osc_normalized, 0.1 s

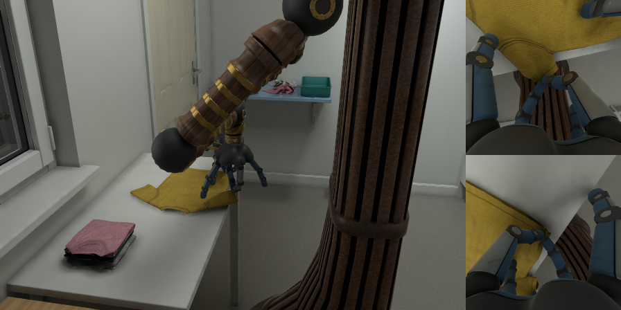R 376 -305 830, 0 0 -100, -93 36 0, 0, tips 0 -11 174, 116 0 177, 0 7 172, -116 0 177. L 314 -96 857, -1 0 -100, 51 -86 0, 0, tips 0 10 176, 116 0 177, -1 -4 172, -115 0 177. Base. Camera 85 1178 1521, 17 -91 -38, -98 -18 -1

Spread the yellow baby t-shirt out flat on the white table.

[0.006, 0.001, 0.007, 0.000, 0.000, 0.000, 1.00, 0.000, 0.000, 0.000, 0.000, 0.000, 0.000, 0.000, 0.000, 0.000, 0.000, 0.000, 0.000, 0.022, -0.002, 0.029, 0.000, 0.001, -0.006, 1.00, 0.000, 0.000, 0.000, 0.000, 0.000, 0.000, 0.000, 0.000, 0.000, 0.000, 0.000, 0.000, 0.000, 0.000, 0.000]
